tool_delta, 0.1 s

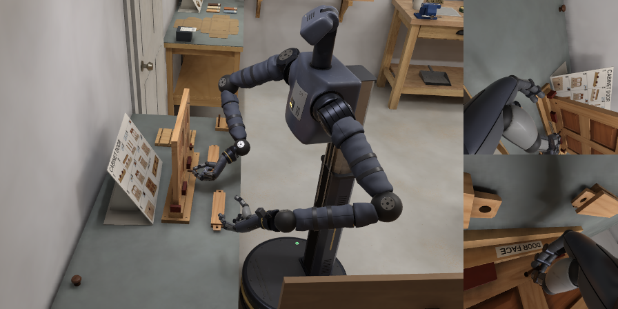R -98 1183 1591, -100 2 0, 1 71 -71, 0, tips 15 37 124, 23 53 126, 7 52 125, -10 43 56, -22 42 51. L 44 1056 1214, -54 -4 84, 58 -74 34, 67, tips 15 -6 124, 24 -88 126, 6 -88 126, -10 -40 66, -22 -39 59. Base. Camera 1268, 3 56 82, 100 -5 0

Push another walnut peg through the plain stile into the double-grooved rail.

R500500506498500500499t500509497i499494498m500496498r500500500l501499501 L500500500500500500501t500500500m500500500r500500500l501500499 B500500500
